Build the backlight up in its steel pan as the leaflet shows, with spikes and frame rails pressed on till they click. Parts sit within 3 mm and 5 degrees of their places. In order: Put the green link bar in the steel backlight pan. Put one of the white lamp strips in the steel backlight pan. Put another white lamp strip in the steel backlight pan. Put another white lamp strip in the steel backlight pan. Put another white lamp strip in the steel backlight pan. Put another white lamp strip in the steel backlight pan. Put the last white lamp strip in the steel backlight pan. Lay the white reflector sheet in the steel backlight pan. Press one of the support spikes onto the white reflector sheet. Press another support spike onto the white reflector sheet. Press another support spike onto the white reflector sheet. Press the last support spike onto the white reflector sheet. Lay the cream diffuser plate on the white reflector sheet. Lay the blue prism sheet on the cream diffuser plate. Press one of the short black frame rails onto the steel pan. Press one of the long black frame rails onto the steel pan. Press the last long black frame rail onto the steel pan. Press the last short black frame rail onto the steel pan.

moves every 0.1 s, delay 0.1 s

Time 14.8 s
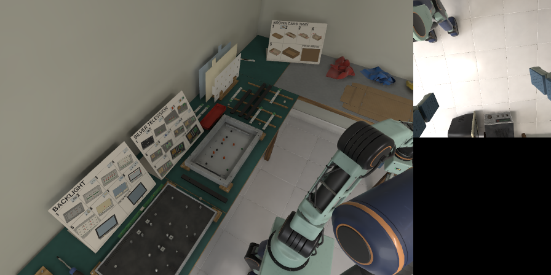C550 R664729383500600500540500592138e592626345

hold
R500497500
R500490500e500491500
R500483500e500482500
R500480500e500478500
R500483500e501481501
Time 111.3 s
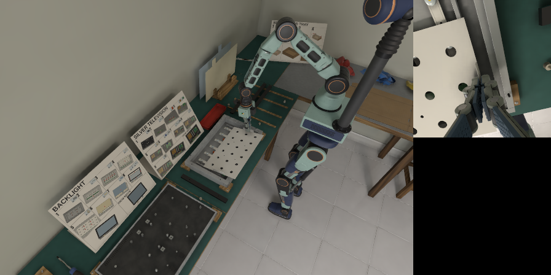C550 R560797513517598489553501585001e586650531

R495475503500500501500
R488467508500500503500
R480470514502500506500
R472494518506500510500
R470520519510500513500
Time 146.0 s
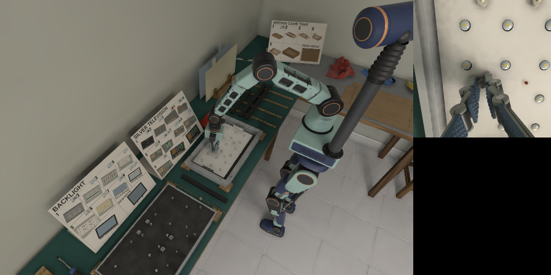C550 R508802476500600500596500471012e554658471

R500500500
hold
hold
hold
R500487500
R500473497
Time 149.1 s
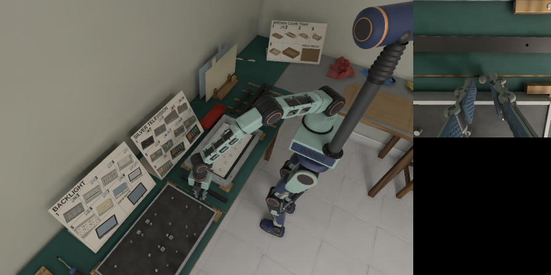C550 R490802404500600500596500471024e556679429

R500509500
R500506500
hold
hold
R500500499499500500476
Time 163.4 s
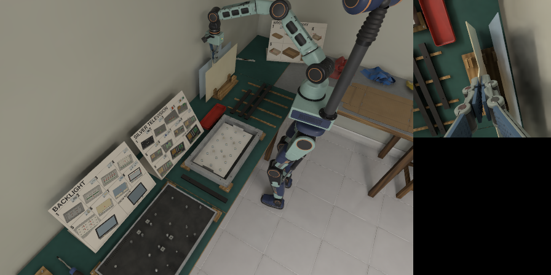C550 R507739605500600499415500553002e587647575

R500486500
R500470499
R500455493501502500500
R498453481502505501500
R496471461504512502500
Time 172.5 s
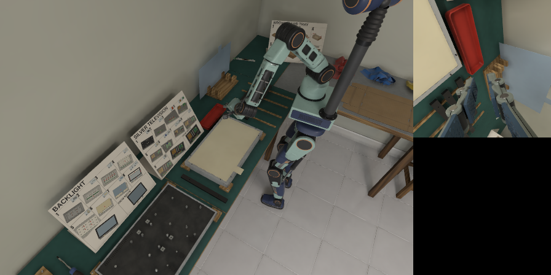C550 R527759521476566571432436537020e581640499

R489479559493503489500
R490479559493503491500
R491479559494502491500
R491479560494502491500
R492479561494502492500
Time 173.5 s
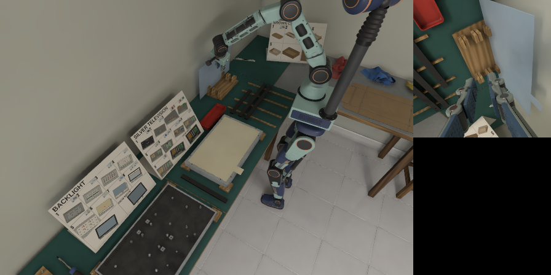C550 R516736586505586550420474554020e587630541

R498480560491499495500
R498480561491498496500
R499482560490498497500
R500484561490498497500
R502491560490498498500
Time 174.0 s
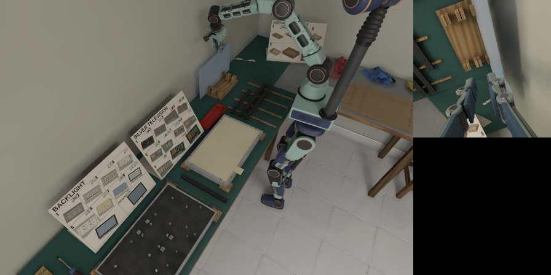C550 R515725619512593534417491555020e586638561

R503497557490497499500
R504504544492498500500
R504511529495499500500
R501510513498499500500
hold
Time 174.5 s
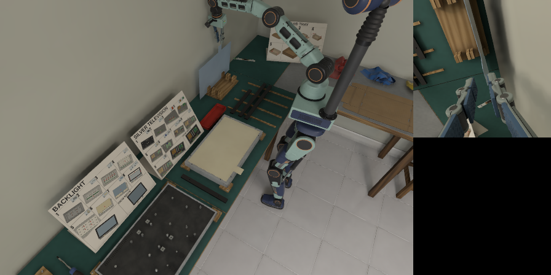C550 R517726643513597519415501553020e581658580

hold
R500500500
hold
hold
hold
R499499501
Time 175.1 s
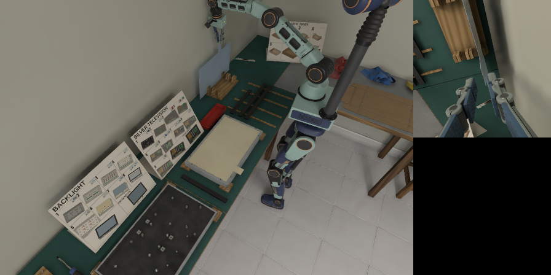C550 R517727643513597520415500553020e581660580

hold
hold
hold
R500507500
R499514500
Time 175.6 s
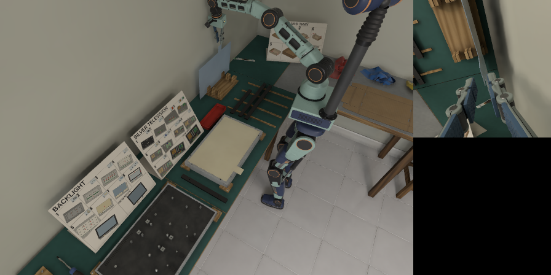C550 R516727644513597520415500553020e580660580

R500518501
R501517502
R502515503
R502513503
R501510502
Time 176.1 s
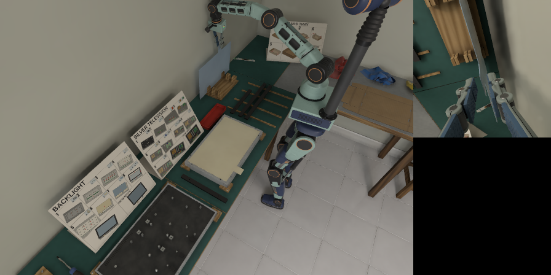C550 R517735644513597520415501553020e580661581

R501507502
hold
R501502501
R500501500500500500480
hold
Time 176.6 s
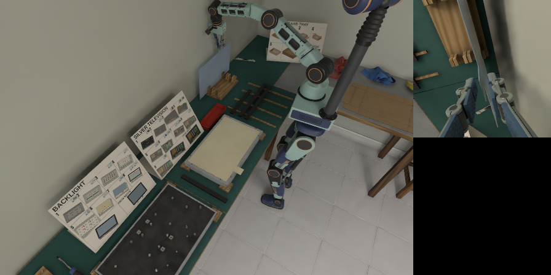C550 R517739645513597520415500553020e581662582

hold
hold
hold
hold
R500486500
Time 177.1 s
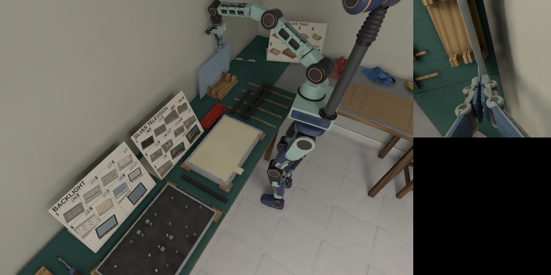C550 R517739645513597520415500553000e580662582

R500470499
R501456492500503500500
R503453482500507499500
R506466462499513498500
R508486444497517498500
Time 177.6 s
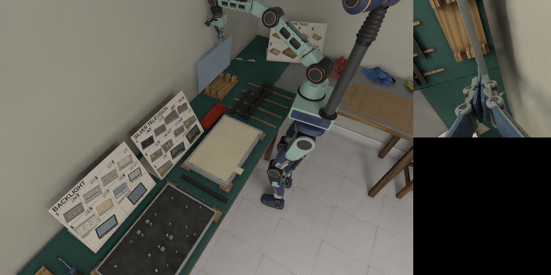C550 R517722642514597519418500557000e581658579

R510498436497519497500
R511503435497519497500
R512506436497517498500
R514506436498516498500
R517506435499515498500
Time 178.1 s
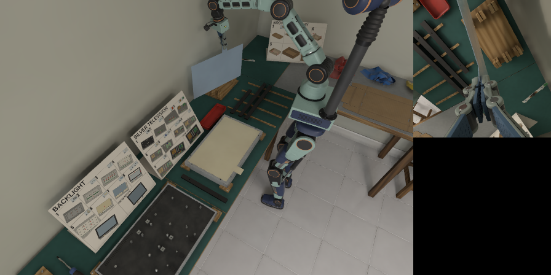C550 R523720609522597510440505580000e587640565

R518505437499514499500
R519504438500513499500
R521503438502512499500
R521502439504510500500
R522501439505509500500
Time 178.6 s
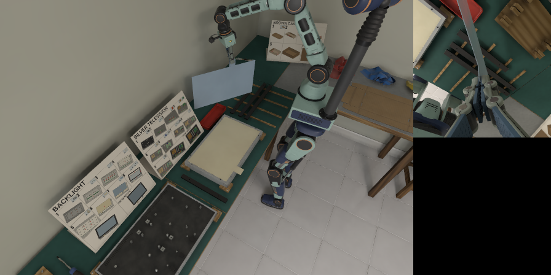C550 R534722575526596506462504593000e596626550

R523500440506508500500
R523500440508507500500
R523500440510506501500
R522501441511505501500
R520502440511504500500
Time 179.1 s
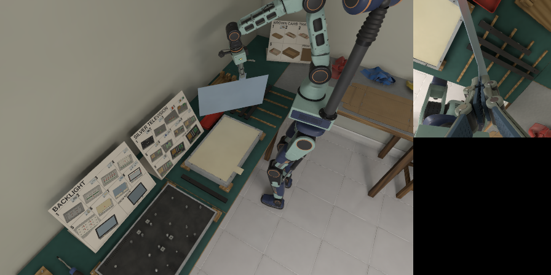C550 R546723542525595517476489596000e608618534

R517504440512503500500
R514507440513501501500
R511510439514499502500
R505515439515497503500
R500521441516494505500e463524462
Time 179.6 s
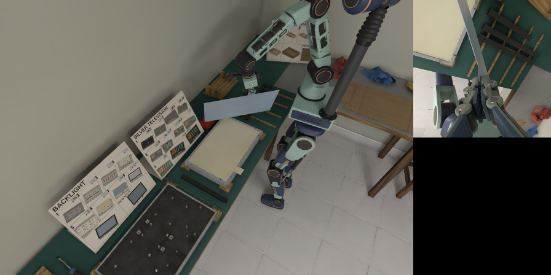C550 R556726509524588540480464591000e604620521

R498526445517491507500
R498529451517488509500
R501533460517486510500
R504538468518484512500
R505540478518483513500
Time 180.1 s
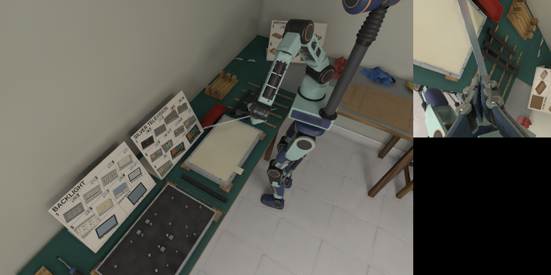C550 R556740481502572570472434569000e588636494

R507542484518481513500
R508543489518481513500
R509543493517481513500
R510544495516481514500
R511544496514482514500
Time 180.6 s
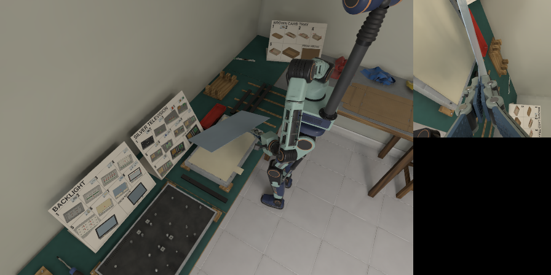C550 R561763473461540583475409532000e592662463

R512547497513483513500
R511549498512485512500
R508542500508489509500e521561482
R504530501504493504500e510540493
R501518501501497501500
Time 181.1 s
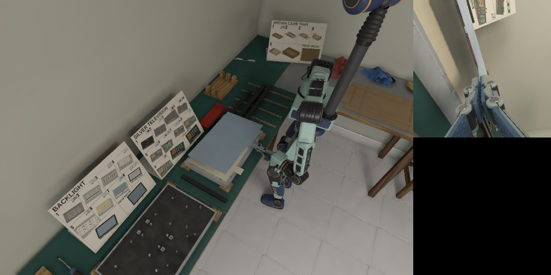C550 R566788471433508573493400504000e606698444

R500509500
R501504500
hold
hold
hold
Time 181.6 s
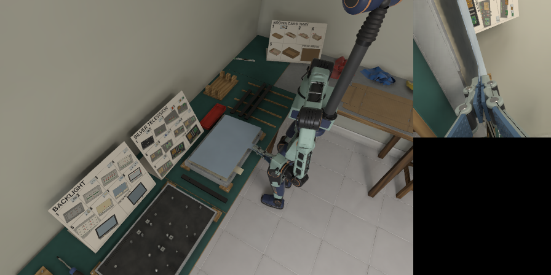C550 R567794472431507572494400503000e608704444

hold
R500504499500500501500
R501508499
R501509499
R500507500
R499506500
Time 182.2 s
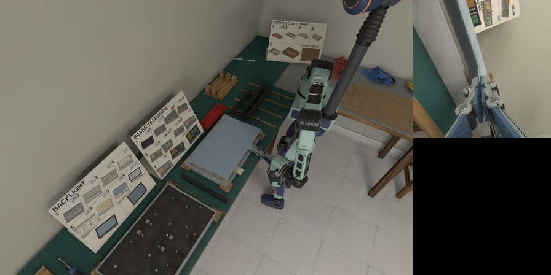C550 R567796471431506572495400503000e608707444

R499504499
R497503498500500501500
R495503498
R495503501501500501500
R497504503501499502500
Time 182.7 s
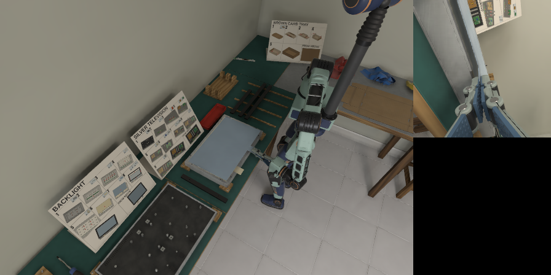C550 R566799471431505572496400503000e608710444

R498505503501499502500
R499506502501500502500
R499506501501500502500
R500505500501500502500
hold
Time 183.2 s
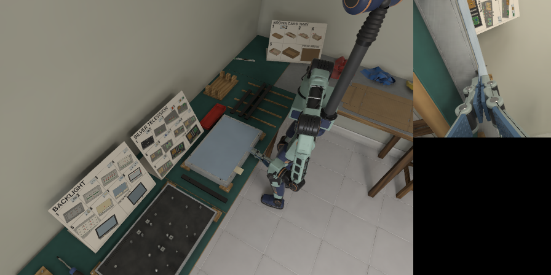C550 R566801472430502572499400501000e610715444

hold
hold
R500500501500500500510
R500500500500500500508
R500500500
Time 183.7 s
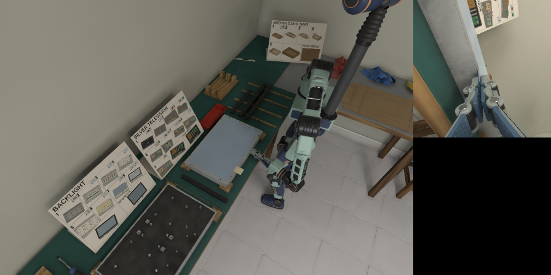C550 R566802472430500572500400500004e610717444

hold
R503500497
R509500491e515502495
R513500486e521504493
R515500485
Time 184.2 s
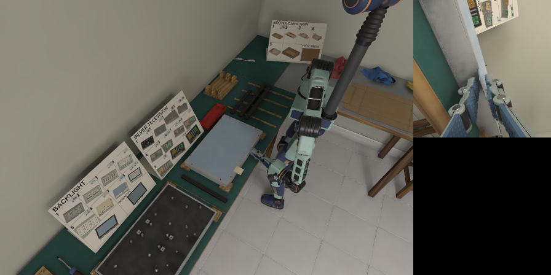C550 R567802470430501572500400501014e613717443

R511500489
R505500494
hold
hold
hold
